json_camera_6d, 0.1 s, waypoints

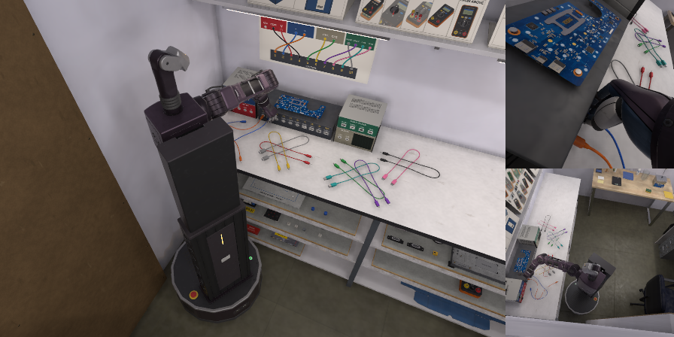R 92 -281 1921, -13 40 91, 86 50 -10, 6, tips 10 31 104, 16 49 106, 2 50 106, -11 45 103, -24 43 92. Base. Camera 2125, -3 -65 -76
{"arm": {"position": [0.092, -0.281, 1.921], "rotation": [0.491, -0.768, 0.412, 0.862, 0.498, -0.101], "gripper": 0.006, "thumb": [0.010, 0.031, 0.104], "index": [0.016, 0.049, 0.106], "middle": [0.002, 0.050, 0.106], "ring": [-0.011, 0.045, 0.103], "little": [-0.024, 0.043, 0.092]}, "base": [0.000, 0.000, 0.000]}

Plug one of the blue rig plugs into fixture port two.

{"arm": {"position": [0.094, -0.284, 1.923], "rotation": [0.494, -0.771, 0.403, 0.861, 0.499, -0.100], "gripper": 0.000, "thumb": [0.016, 0.064, 0.086], "index": [0.017, 0.029, 0.097], "middle": [0.004, 0.037, 0.100], "ring": [-0.010, 0.039, 0.100], "little": [-0.023, 0.044, 0.092]}, "base": [0.000, 0.000, 0.000]}
